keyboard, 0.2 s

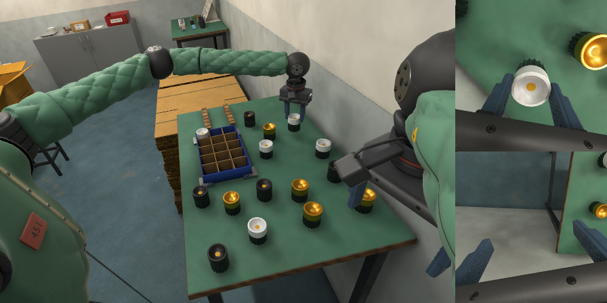R 184 319 213, 0 100 0, -44 0 90, 110. L 202 548 898, 0 100 0, -82 0 57, 49. Base. Camera 638, -7 61 79, 99 12 0

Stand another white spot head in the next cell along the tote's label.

R> a1 r1 L> a29 r31 s4 x10
